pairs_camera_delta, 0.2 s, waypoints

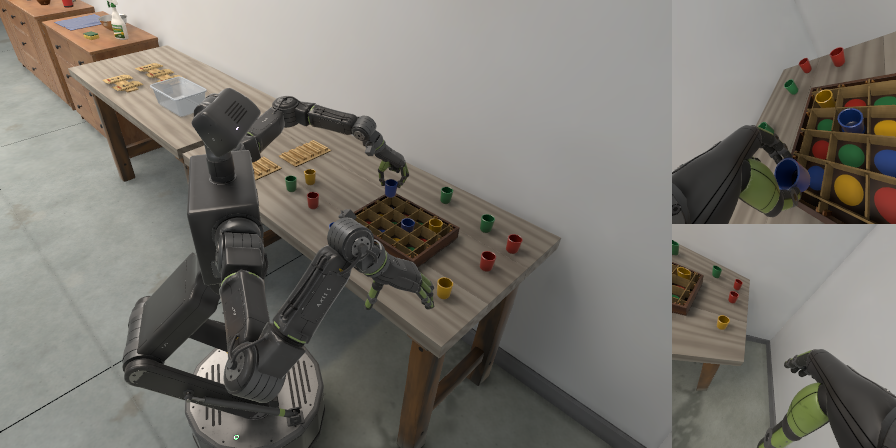R 125 158 967, 0 79 62, 98 -13 17, 96, tips 15 -12 123, 21 106 124, 4 106 125, -13 107 122, -28 104 102. L 194 -143 1616, 0 79 61, -100 -3 3, 37, tips 15 -18 124, 24 -70 126, 6 -71 125, -10 -41 58, -22 -41 52. Base. Camera 1012, 0 -79 -62

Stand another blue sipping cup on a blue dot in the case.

R: position x=+0 y=+0 z=+0 | L: position x=+10 y=+14 z=-2 rotation rx=-0.1 ry=+0.2 rz=-0.3 grip=-15 thumb thumb_x=+0 thumb_y=-6 thumb_z=-1 index index_x=-1 index_y=+3 index_z=+0 middle middle_x=+0 middle_y=+3 middle_z=-1 ring ring_x=+0 ring_y=+0 ring_z=+0 little little_x=+0 little_y=+0 little_z=+0 | base forward=+0 left=+0 turn_left=+0.0
